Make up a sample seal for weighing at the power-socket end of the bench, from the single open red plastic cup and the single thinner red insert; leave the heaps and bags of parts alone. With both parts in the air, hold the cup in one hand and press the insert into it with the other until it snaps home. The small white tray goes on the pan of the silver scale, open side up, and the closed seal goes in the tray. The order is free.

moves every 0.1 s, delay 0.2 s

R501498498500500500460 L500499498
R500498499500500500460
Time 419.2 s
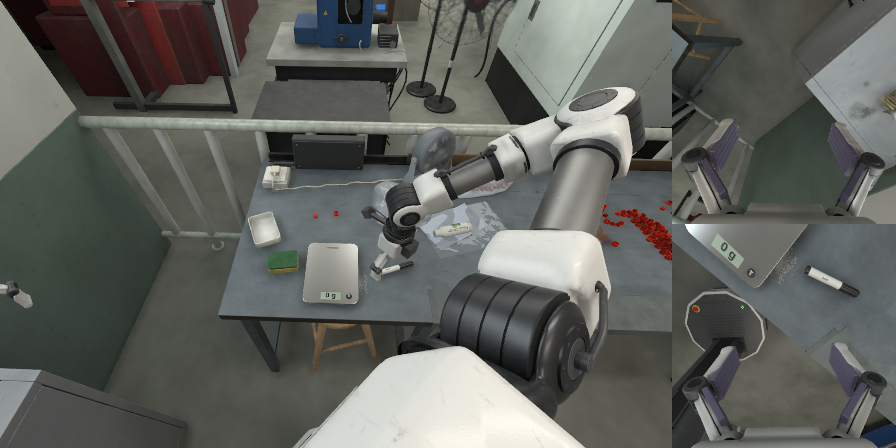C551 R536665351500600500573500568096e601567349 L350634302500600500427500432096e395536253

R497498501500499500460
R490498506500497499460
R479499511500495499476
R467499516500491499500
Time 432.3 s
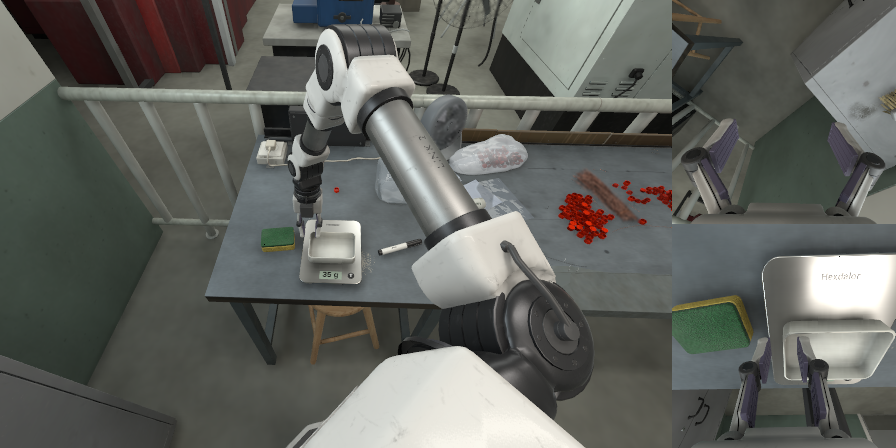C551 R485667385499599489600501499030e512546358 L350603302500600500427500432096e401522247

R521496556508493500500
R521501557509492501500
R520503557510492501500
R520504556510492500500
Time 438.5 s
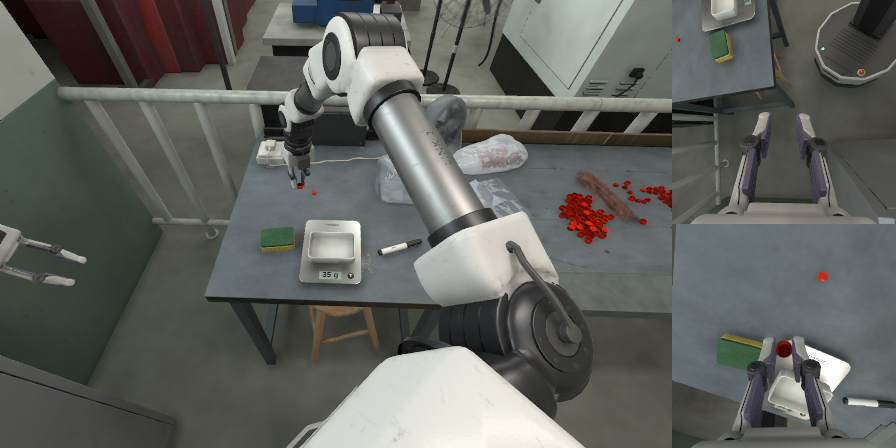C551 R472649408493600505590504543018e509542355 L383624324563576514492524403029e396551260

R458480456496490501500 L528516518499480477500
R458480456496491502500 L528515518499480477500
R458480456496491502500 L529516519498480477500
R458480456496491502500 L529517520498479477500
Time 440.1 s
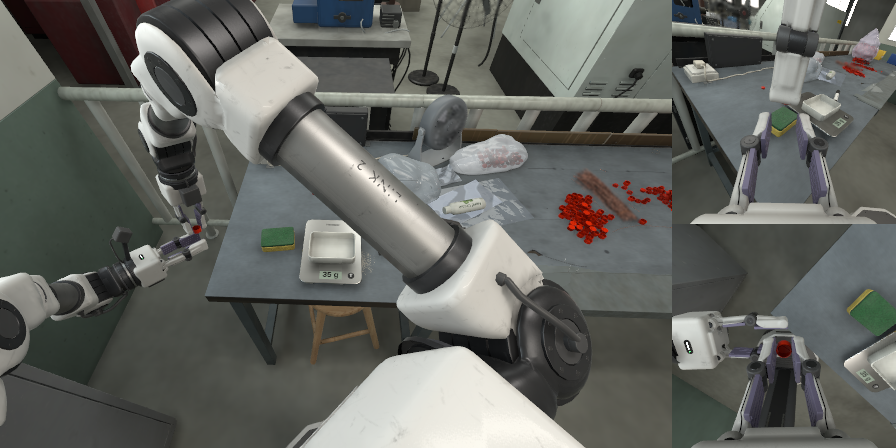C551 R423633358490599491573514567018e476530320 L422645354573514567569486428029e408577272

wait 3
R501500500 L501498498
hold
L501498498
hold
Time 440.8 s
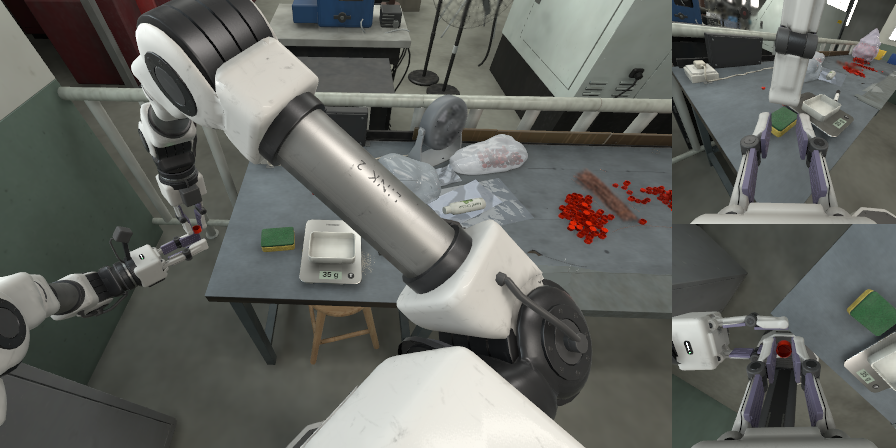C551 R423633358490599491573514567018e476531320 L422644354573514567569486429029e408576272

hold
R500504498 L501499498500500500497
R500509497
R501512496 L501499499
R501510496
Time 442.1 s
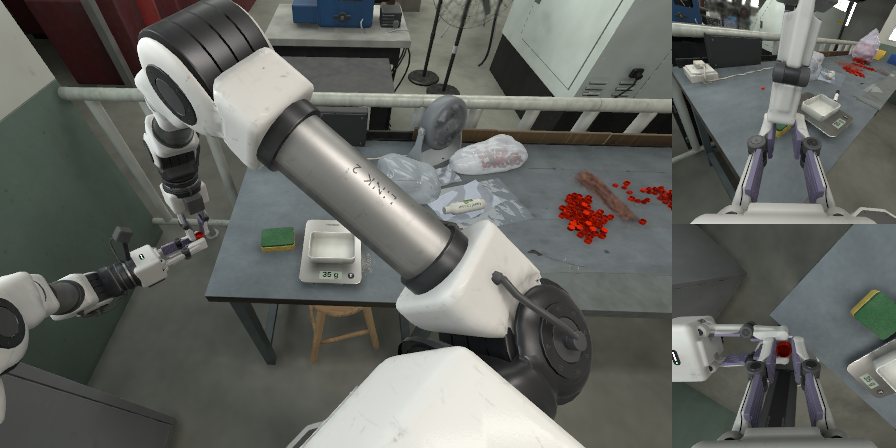C551 R423638357490599491573514567018e474533321 L422644354573514567569486429017e408576273

hold
R501499499500500500512
hold
hold
hold
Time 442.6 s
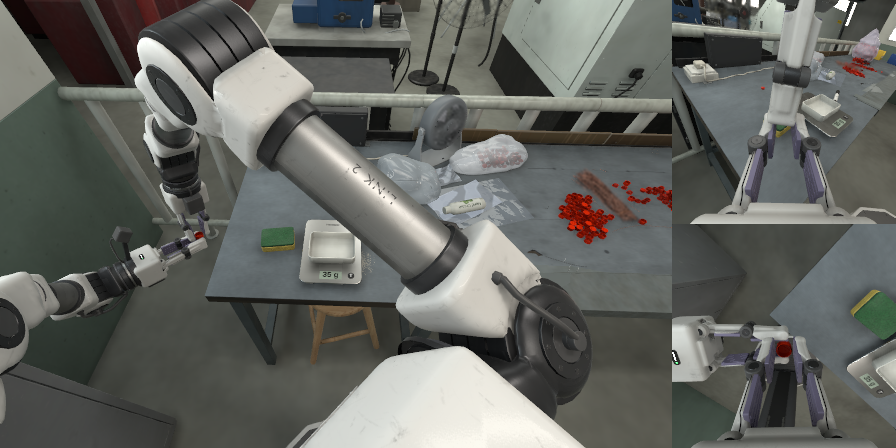C551 R423638357490599491573514567030e474533321 L422644354573514567569486429017e408576273

R501496499
R501490501
R506488508
R516491521501500500500
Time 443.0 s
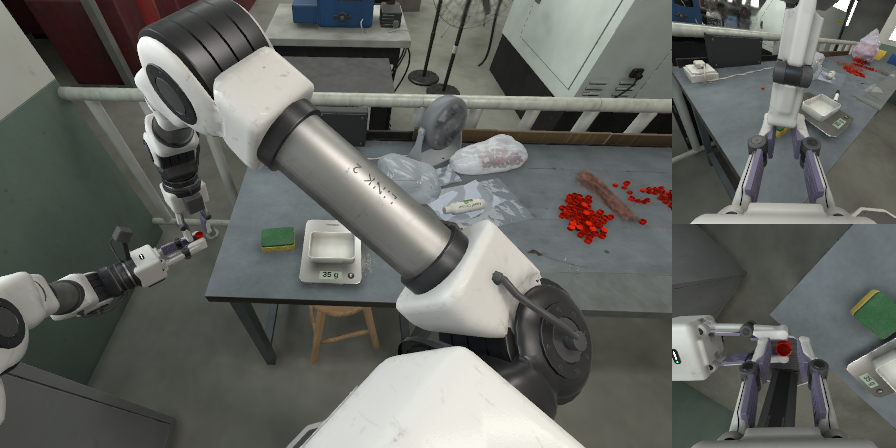C551 R423636357490599491573514567030e475532321 L422644354573514567569486429017e408576272

R526499532502500501500
R532508539503500501500 L501499499
R535515541504500501500
R535518541505500500500
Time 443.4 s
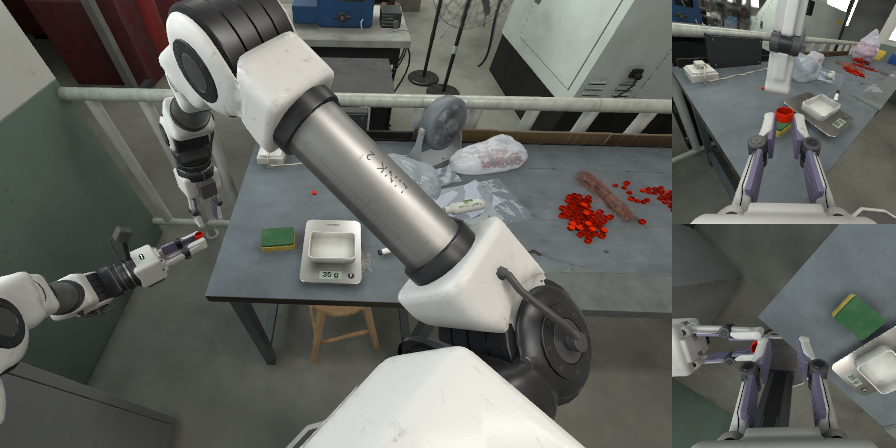C551 R430635367489599492572513568030e480531326 L422644354573514567569486429017e408576273

R535519540505500500500
R535520540505501501500
R535520541506501501500
R535520541507501501500
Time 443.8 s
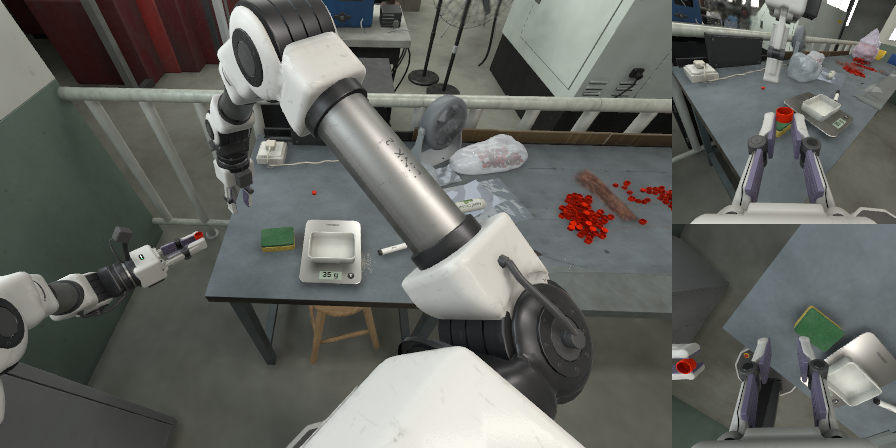C551 R446644385487599498572511568030e492536342 L422644353573514567569486429017e408576272

R535520541507500501500
R535520540506500501500
R534520541506501500500
R535520541506501500500
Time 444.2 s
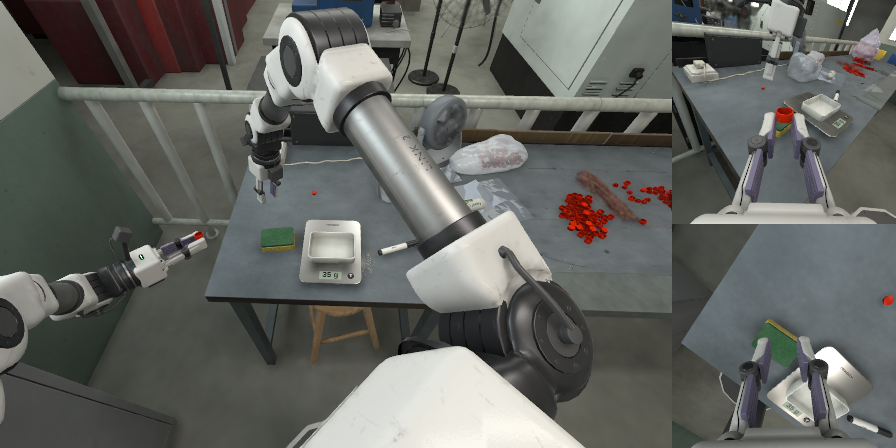C551 R459652402485599505573507568030e502543352 L422644353573514567569486429017e408576272

R534520540506500501500
R534520540506500501500
R533521539506501501500
R531522538505501500500
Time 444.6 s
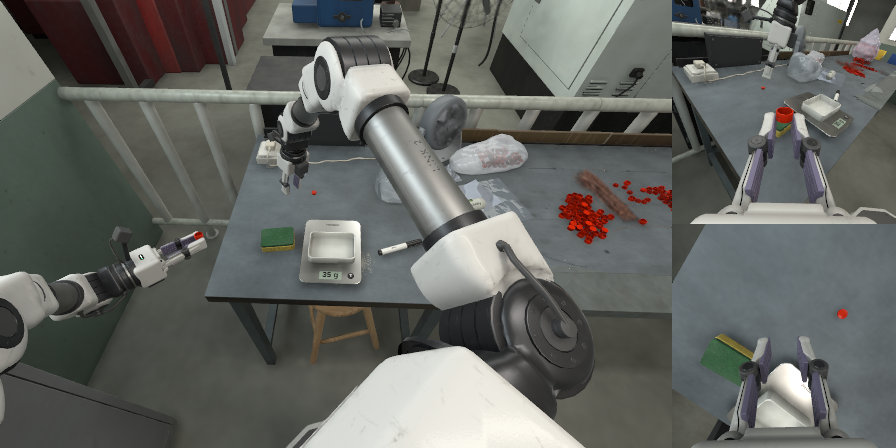C551 R473660419484598512573504568030e511554360 L422644353573514567569486429017e408576272

R526522533504500500500
R519521526503500500500
R512518517
R504514508502500500500
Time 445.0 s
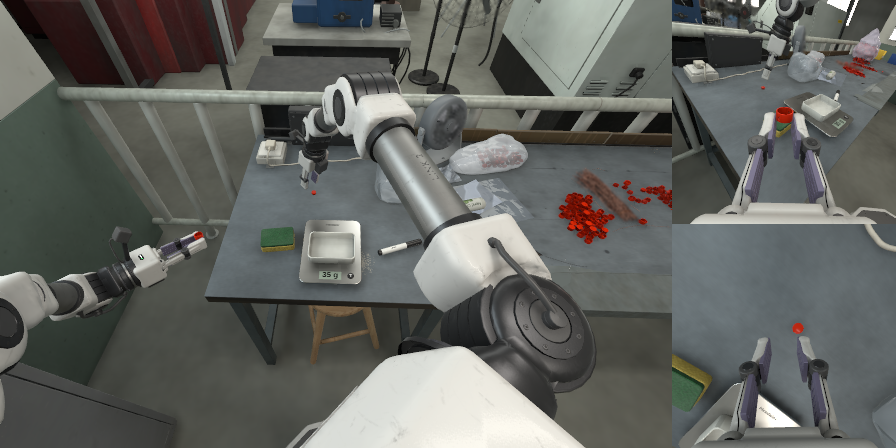C551 R483670432484597516573501568030e515569363 L422644353573514567569486429017e408576272

R500508502
hold
hold
hold
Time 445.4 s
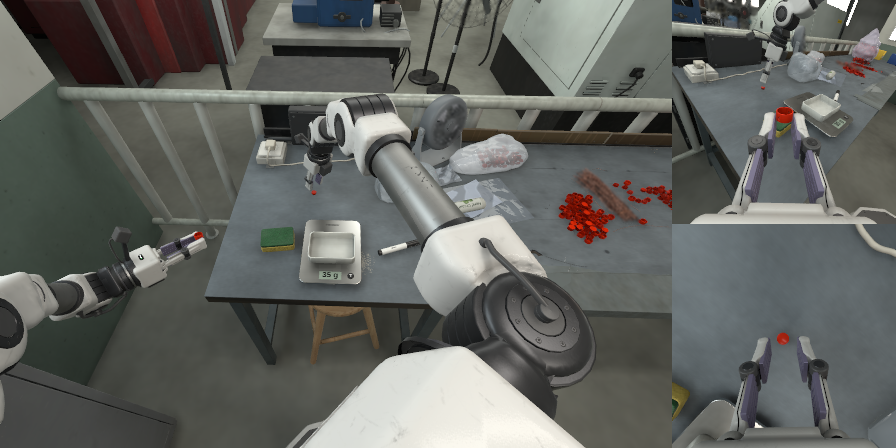C551 R485674435484597517573500568030e515576364 L422644353573514567569486429017e408576272

hold
hold
R500498497
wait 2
R500498498
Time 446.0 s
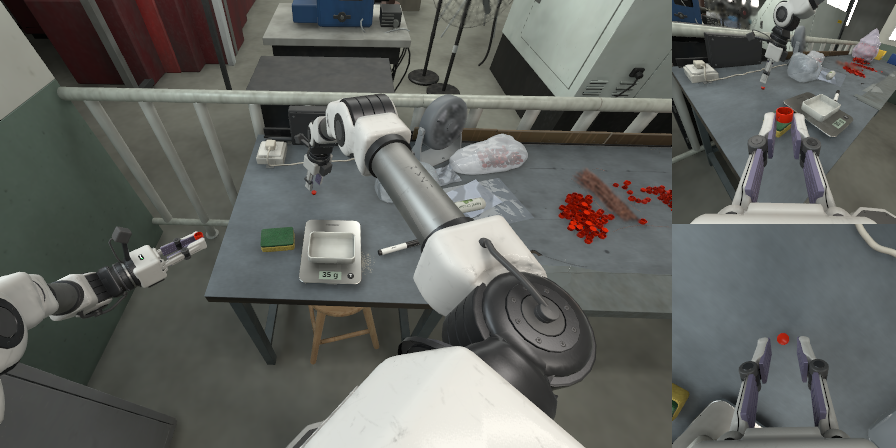C551 R484674435484597518573500568030e515575364 L422644353573514567569486429017e408576272

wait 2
R500503498
R499509499
R497517501
R496521502
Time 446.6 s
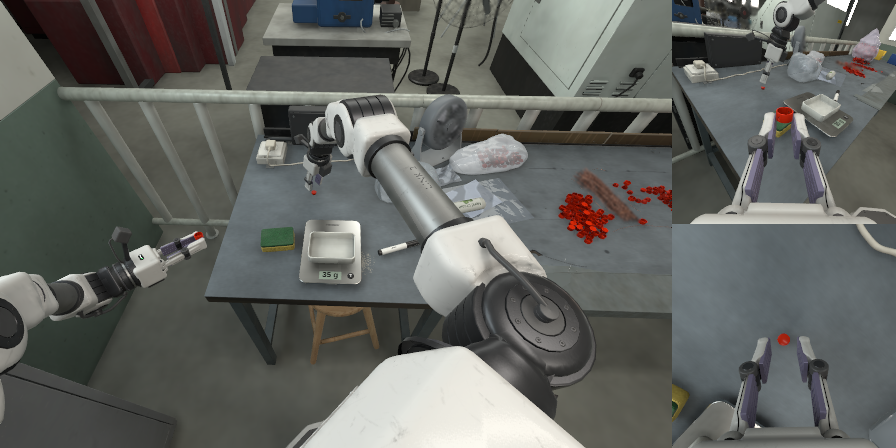C551 R484675435484597517573500568030e515576364 L422644353573514567569486429017e408576272

R497517501
R498511499
hold
hold
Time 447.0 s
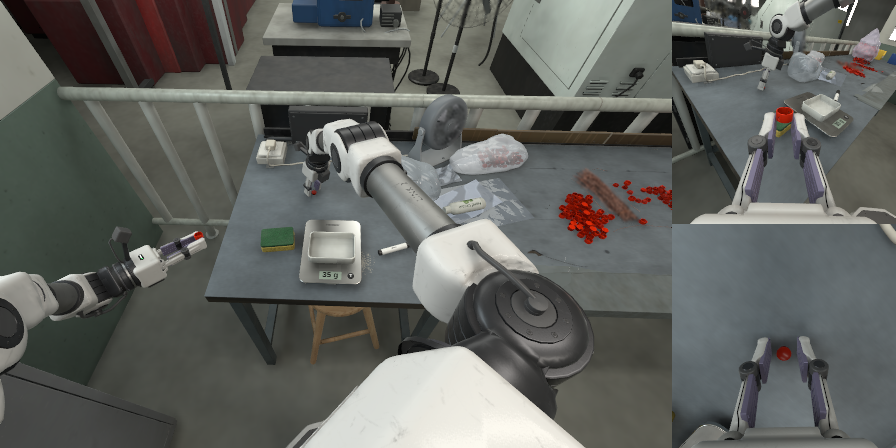C551 R483683436484597517573500568030e514588362 L422644353573514567569486429017e408576272

hold
R501499497
R501497497
R501496497
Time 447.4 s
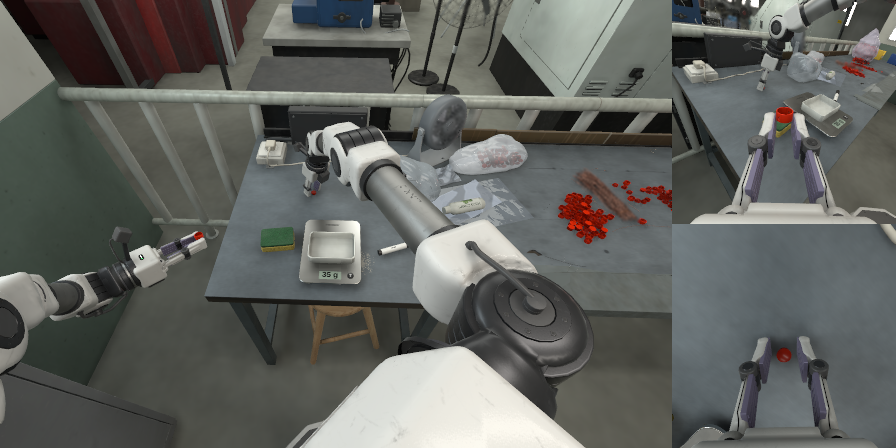C551 R483683437484597518573500568030e513590362 L421644353573514567569486429017e408577272

hold
hold
hold
hold
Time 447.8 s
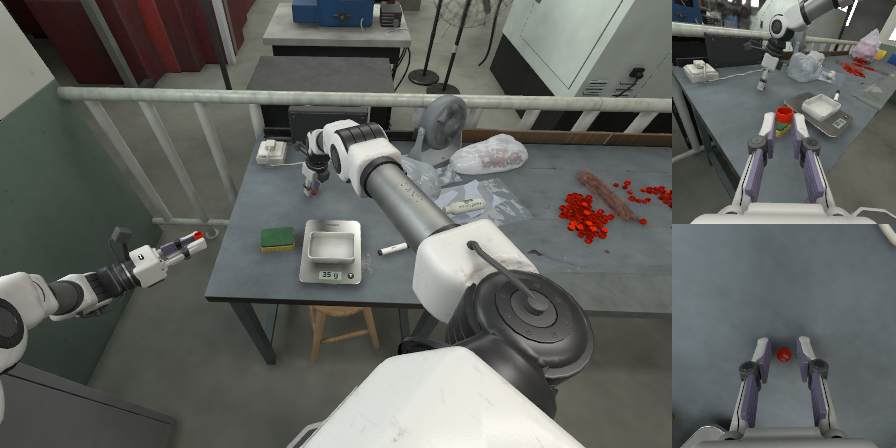C551 R483682437484597518573500568030e514588362 L421644353573514567569486429017e408576272

hold
hold
R501498496
R502498496
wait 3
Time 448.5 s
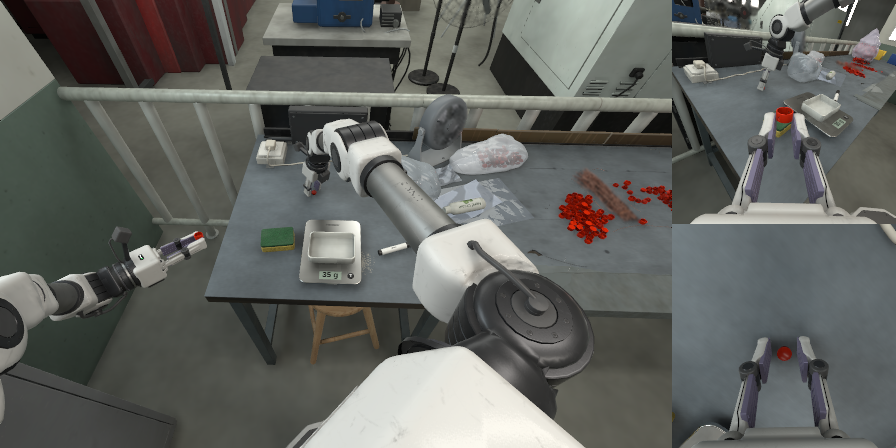C551 R483682436484597518573500568030e514588362 L422644353573514567569486429017e408576272

R500498497500500500470
hold
hold
hold
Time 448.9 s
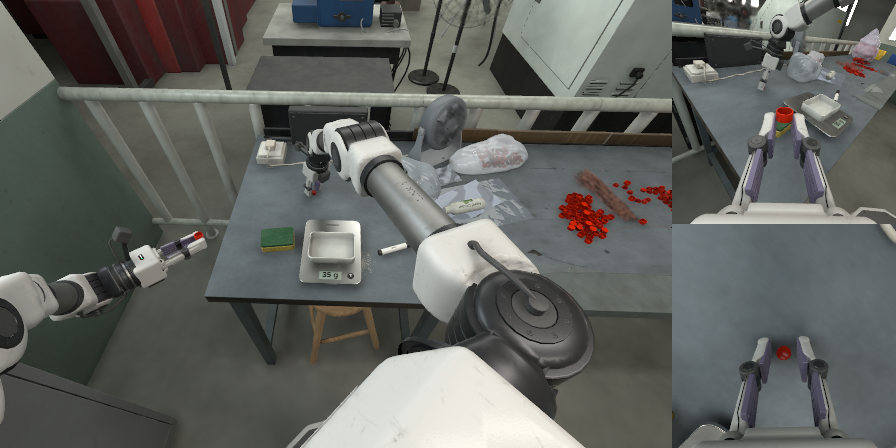C551 R483682436484597517573500568017e514588362 L422644353573514567569486429017e408576272

hold
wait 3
R501491497
R500482497
R498467494499500500500
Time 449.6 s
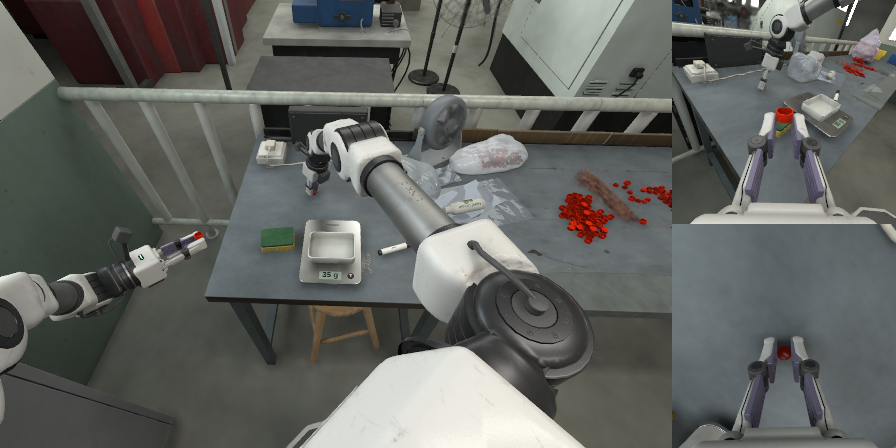C551 R483682436484597517573500568016e514587362 L422644353573514567569486429017e408576272

R494457489497500499500 L500499498499499499500
R486453478496500498500
R477457468495500497500 L501498498498500499500
R470463460494499496500 L501498498498500498500
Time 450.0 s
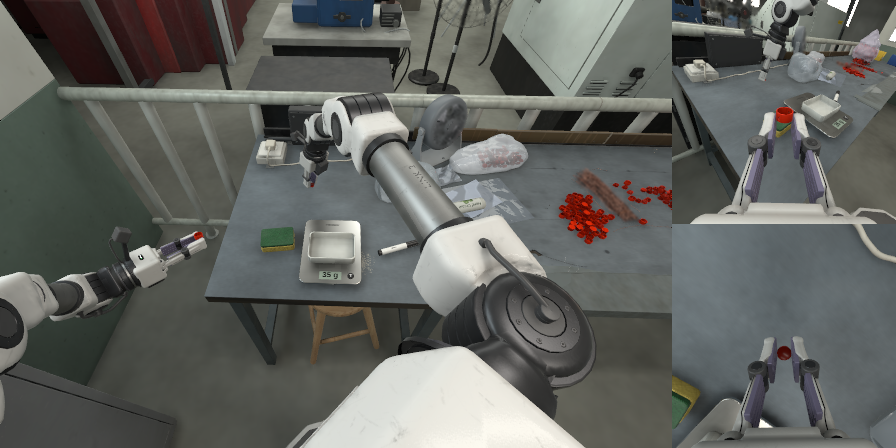C551 R480667432484598515573501568016e513569363 L421644353572514568569485429017e408576272

R466468457492499496500 L500499498498499498500
R465473455492499496500 L500499498498499498500
R465476455492500496500 L501499498
R464477454491500496500 L501499498498500499500
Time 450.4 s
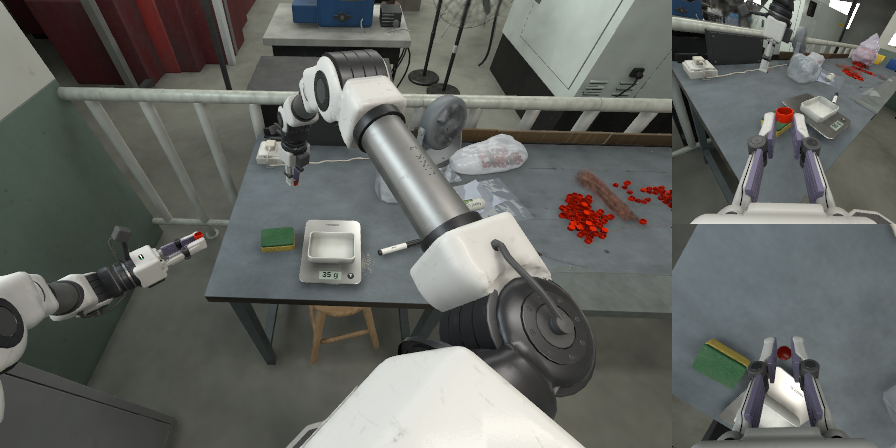C551 R469656419488599508573503569016e508556359 L422644353572514568569481430017e408576272

R464477453491499496500 L501499498498500498500
R463477453491499497500
R464478454491499496500
R463478454491500496500 L500499498499499499500
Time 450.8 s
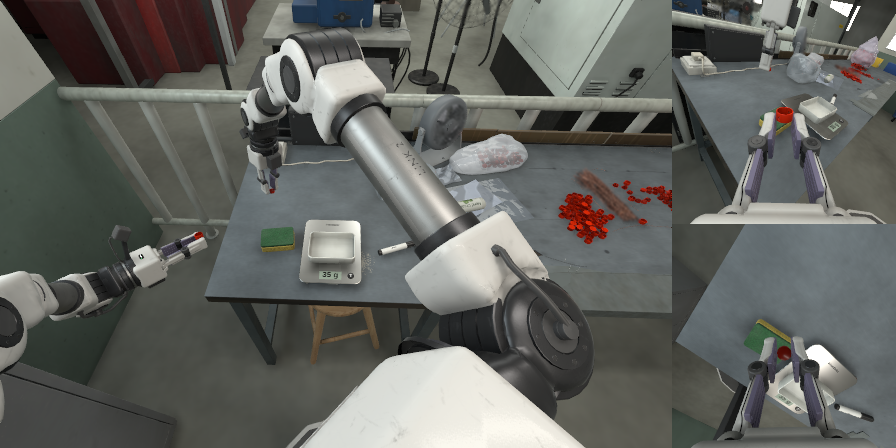C551 R453646399495600496572507569016e495546349 L422644353573514567568478431017e408576272

R463478453491500497500
R463478453492499497500
R464478453492499497500
R464480454493500497500
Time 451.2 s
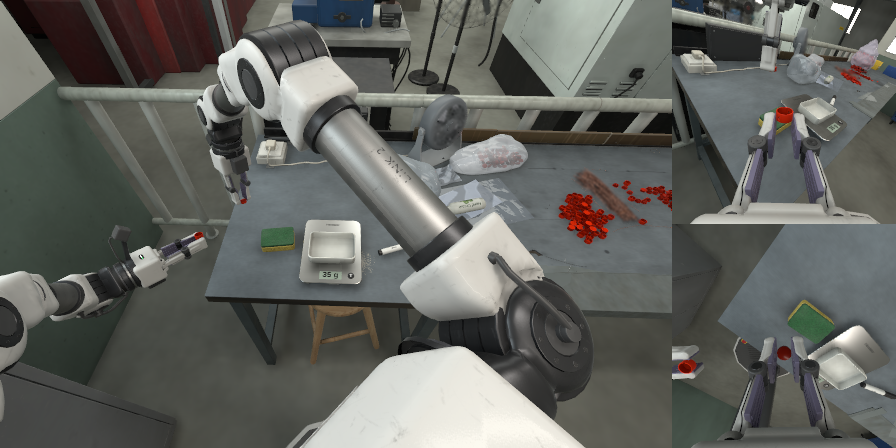C551 R439637382500599485572510568016e485542339 L422644353572514568569476431017e408576272

R466483455494500498500
R471490460495500499500
R477496466496500499500
R487504478
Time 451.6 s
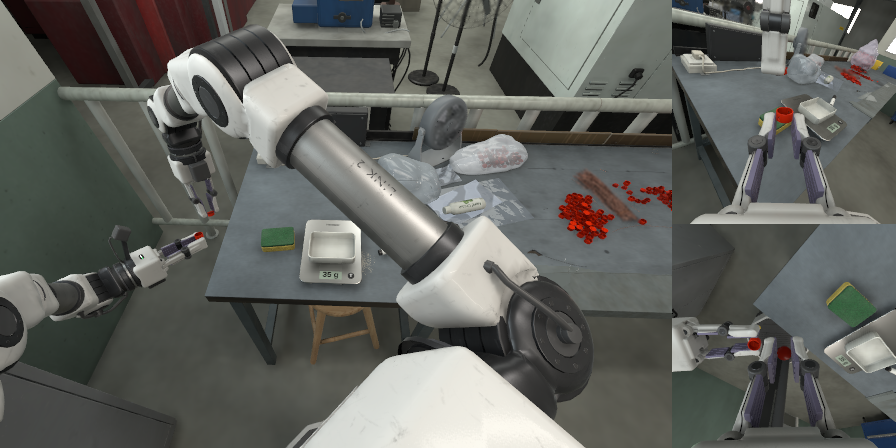C551 R425631365504597478573513568016e476541330 L422644353572514568569476431017e409576273

R496508488
R500506495
R501502498
hold
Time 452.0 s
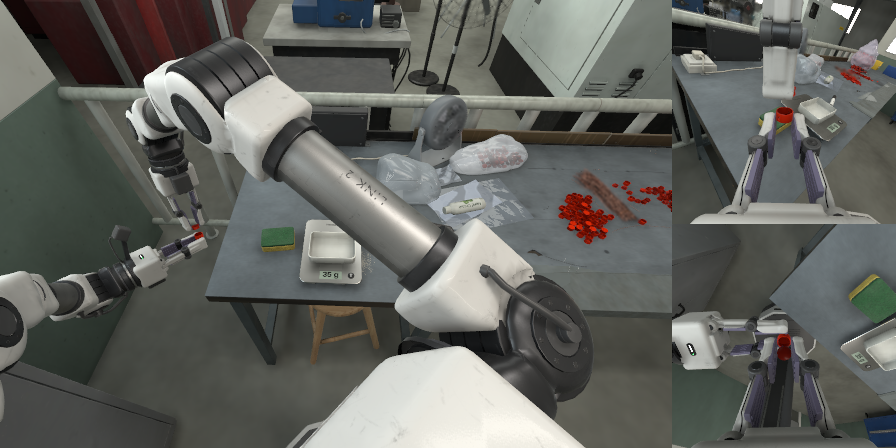C551 R422633359504597476573514567016e474543327 L422644353572514568569476431017e409576273

hold
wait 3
R501500500
hold
hold
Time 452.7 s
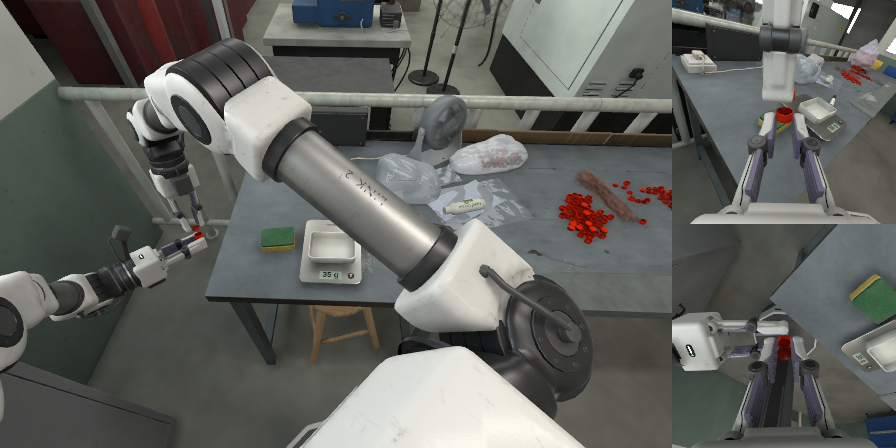C551 R422633360504597476573514567016e473543327 L422644353572514568569476431017e409576273

hold
R501502498
R501505497
R502506496
R502505497
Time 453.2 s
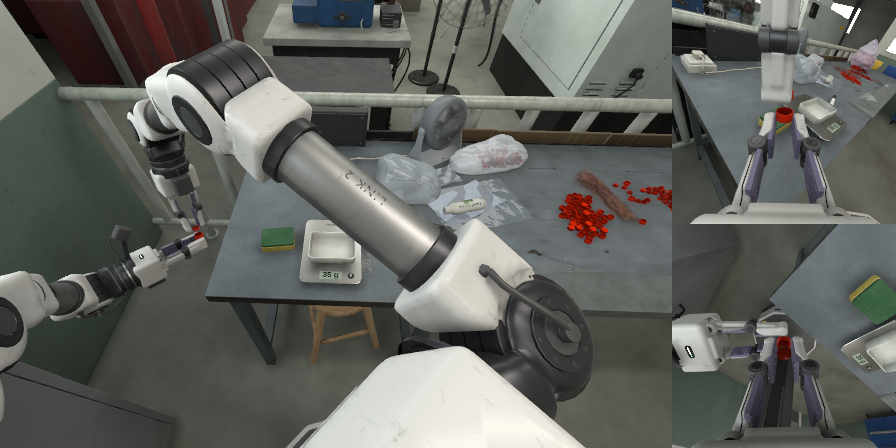C551 R422634360504597476573514567016e473544327 L422644353572514568569476431017e409576273

R501504497
R501504498
R500503498
R500502499500500501500
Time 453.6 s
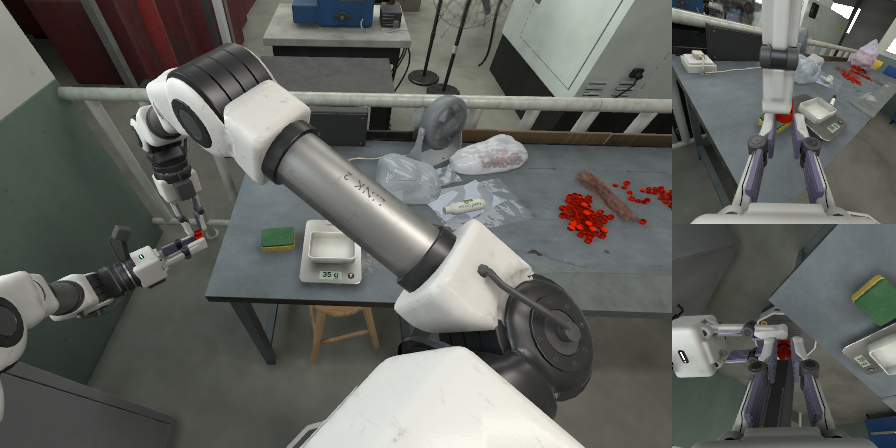C551 R422637359504597476573514567016e473545327 L422644353572514568569476431017e409576273

R500501499503500503500
R501500499507501507500
R502498498511502510500
R503498496512502510500
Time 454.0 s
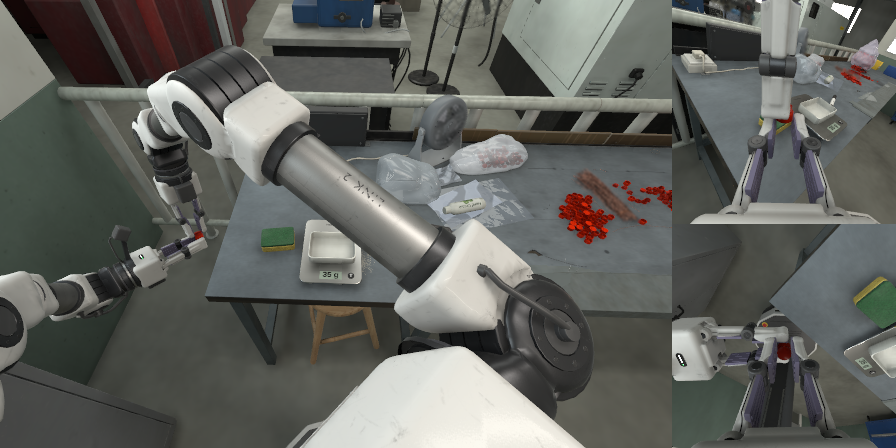C551 R422638359501598478573514567016e473542326 L422645353572514568569476432017e409576272

R502498497508501507500
hold
hold
hold
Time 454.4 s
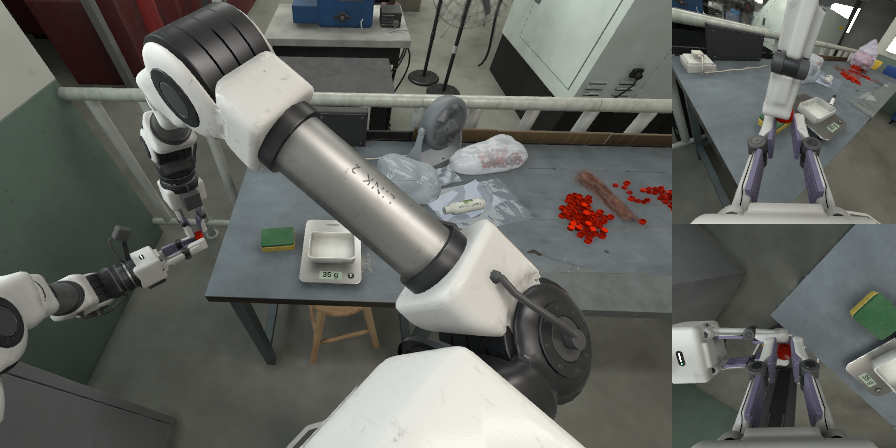C551 R422637358490599490572514568016e474534322 L422644354572514568569476431017e408576273

R501500499 L501498499
R502499498501500500510
R501499498501500500507
hold
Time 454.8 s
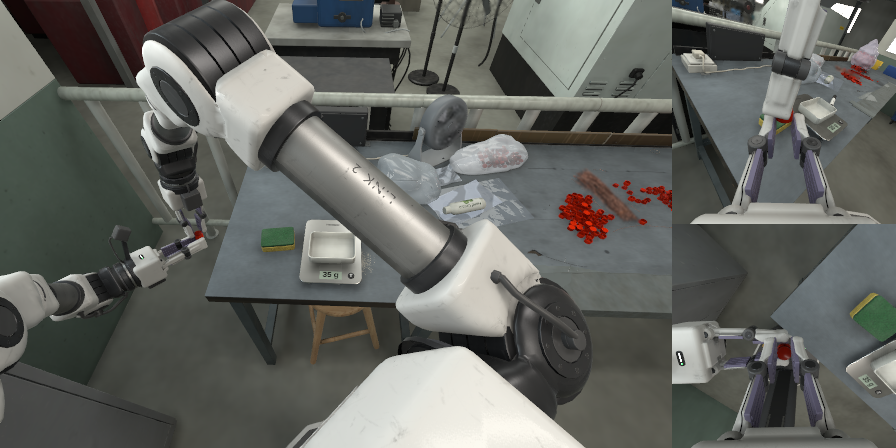C551 R422637358490599490572514568016e475534321 L422645353572514568569476432017e409576272

hold
R501497500
R501492501
R503490499 L501499499505501505500
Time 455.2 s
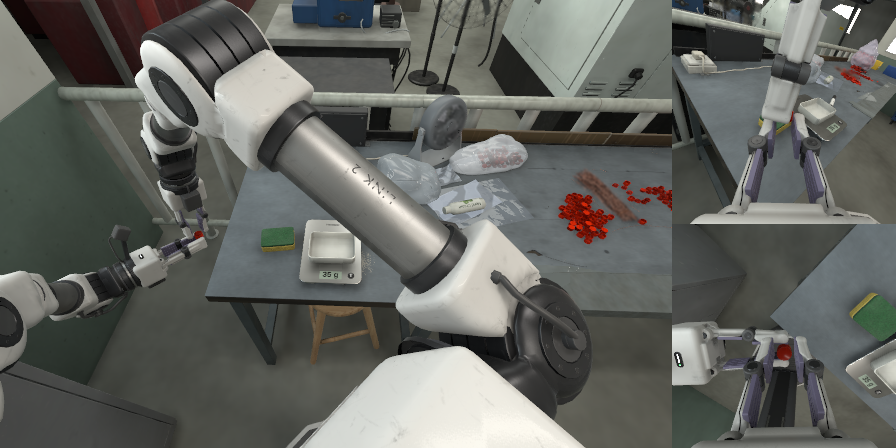C551 R422637358490599491572514568023e474534321 L422644353572514568569476431017e409576273

R506493494 L500499500515503514500
R508498492500500500477 L499499500517504516500
R505500494 L499500499510502509500
L500500499
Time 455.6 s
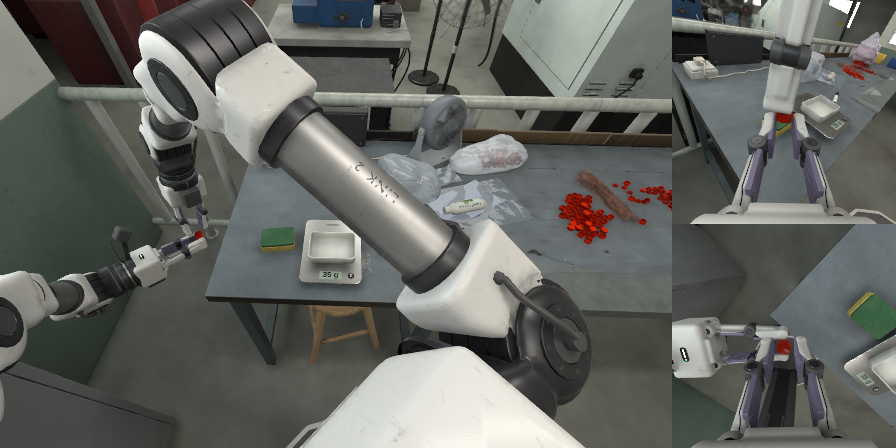C551 R424635357490599491572514568023e475531320 L422644354572514567569493428017e408576272

hold
R500501499
R500505498
R500508498
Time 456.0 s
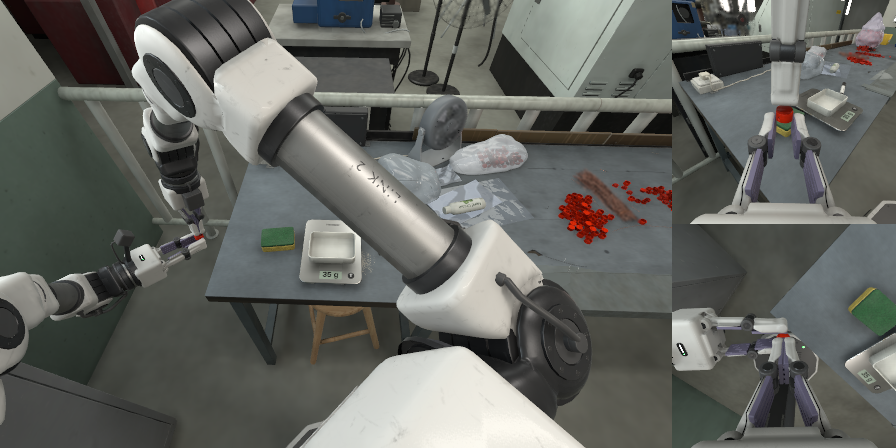C551 R424635357490599491572514568000e475531320 L421645354572514567568500427017e408577272

R500508498
R500507498 L501498499
R500508498
R500508498
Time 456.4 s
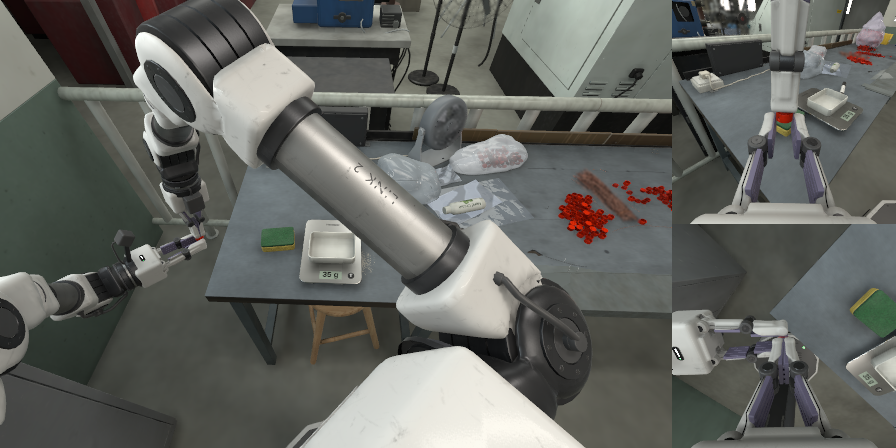C551 R424637357490599491572514568000e475532320 L421645354572515568568499427017e408577272

hold
hold
R500506498
hold
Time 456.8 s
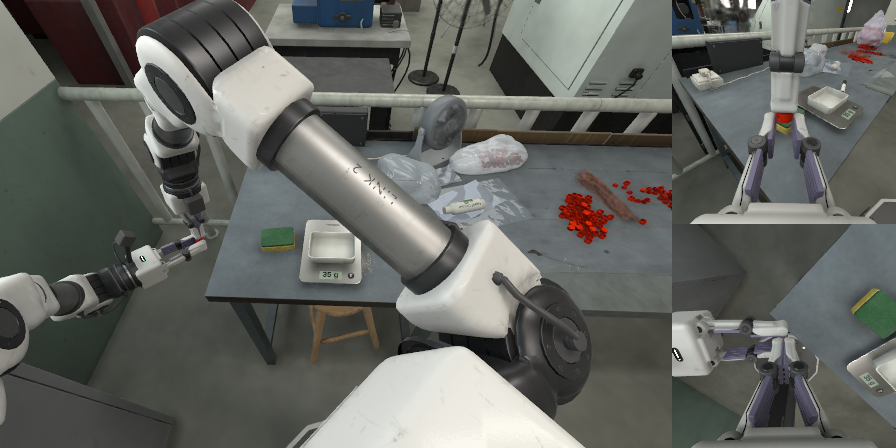C551 R424638356490599491572514568000e474533320 L421646354572515568569499427017e408577272

hold
R500507498
R500508498
R500508498
R500508498
hold
hold
R500508498
R500509498
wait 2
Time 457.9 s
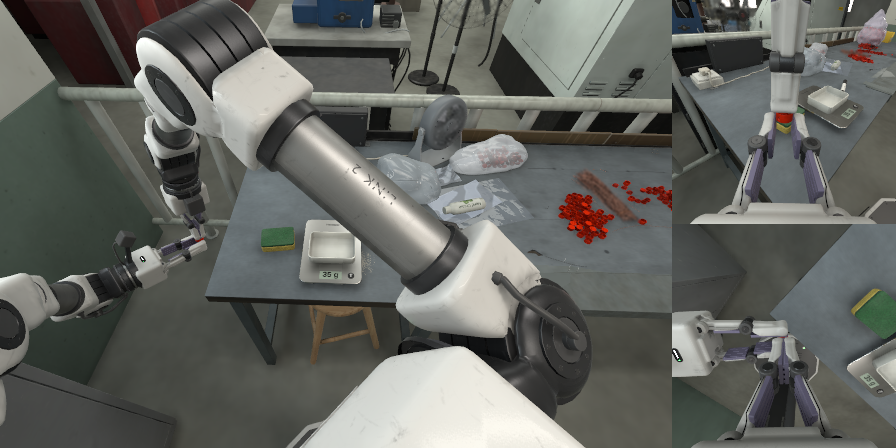C551 R424638356490599491572514568000e474533320 L421646354572516568569499427017e408577272

hold
R501502499
R501496499
R502492499
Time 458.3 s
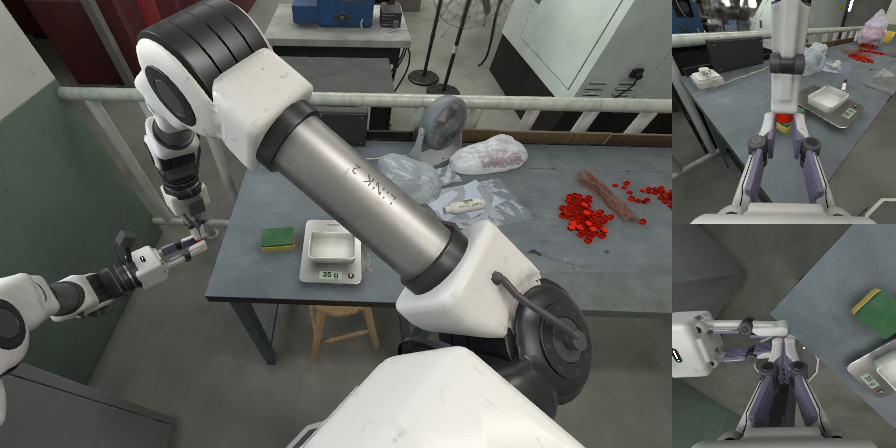C551 R424639356490599491572514568000e474533321 L421646354572516568569499427017e408577272

R502492499
R501494499
R501496500500500500526
hold
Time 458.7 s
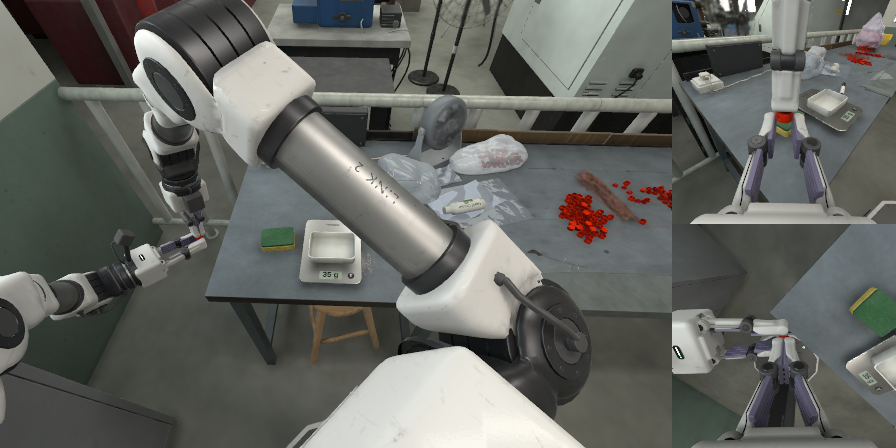C551 R424636357490599491572514568000e475531320 L421644354572514567568500427017e408577273

hold
hold
R500499498
R500503498
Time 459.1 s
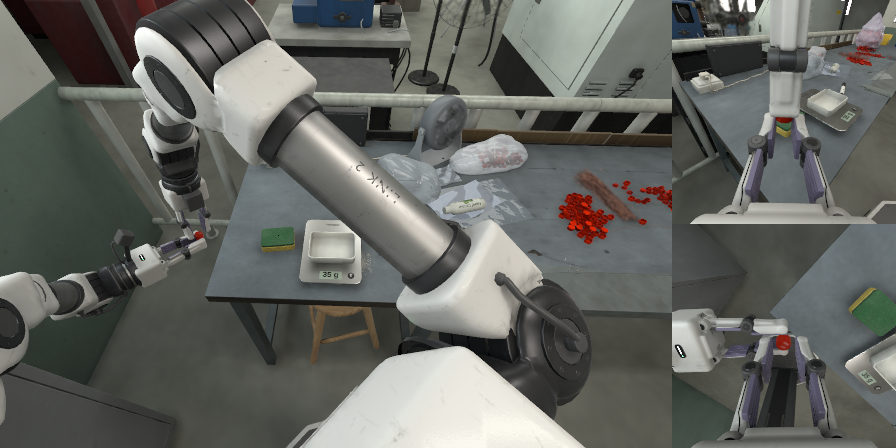C551 R424635357490599491572514568026e475531320 L422645354572514567568500427017e408577272

R500506498
R500506498
R500504499
hold
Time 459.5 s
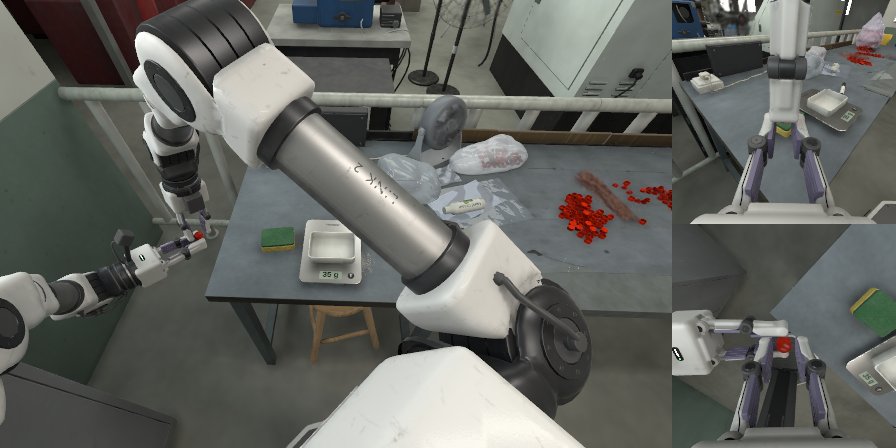C551 R424637356490599491572514568026e475532320 L422645354572514567568500427017e408577272

R501500499
hold
R501499498500500500474
hold
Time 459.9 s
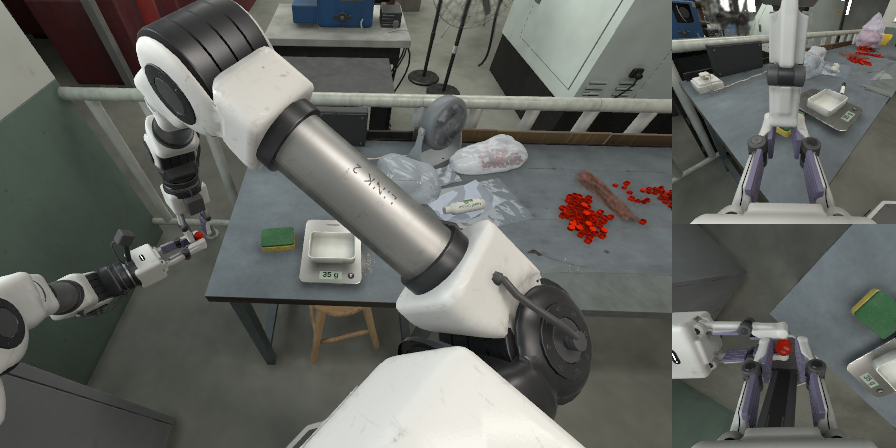C551 R424638356490599491572514568026e474533320 L421645354572514567568500427017e408577272

hold
hold
hold
hold
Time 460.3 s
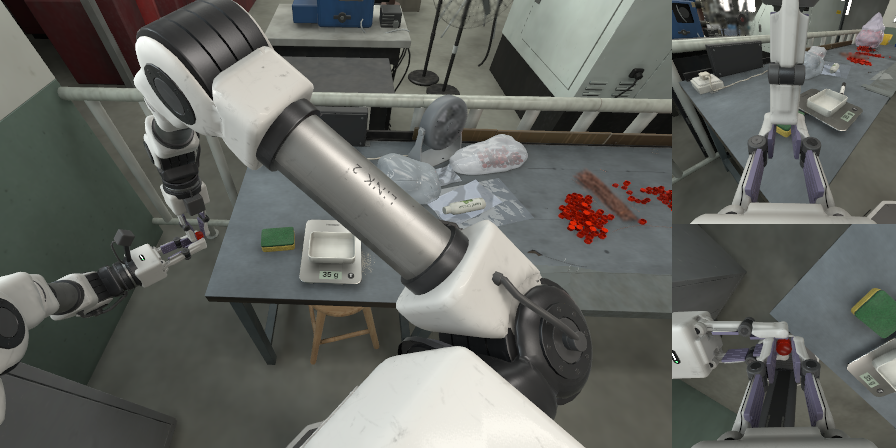C551 R424638356490599491572514568017e474533320 L422645354572514567568500427017e408577272

L501499499500500500513
hold
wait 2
R501496500
R503491500
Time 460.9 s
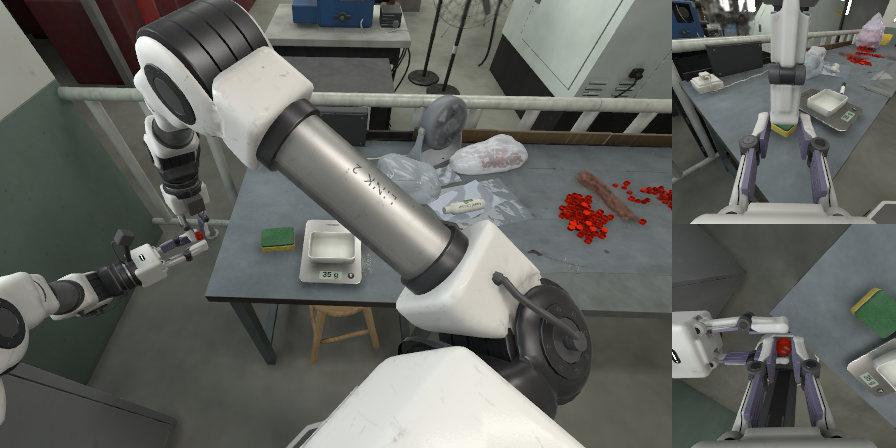C551 R424638356490599491572514568017e474533320 L422645354573514567568500427030e408577272

R512490503500497501500
R527495508501490501500
R540502512501483502500
R547509514502476502500
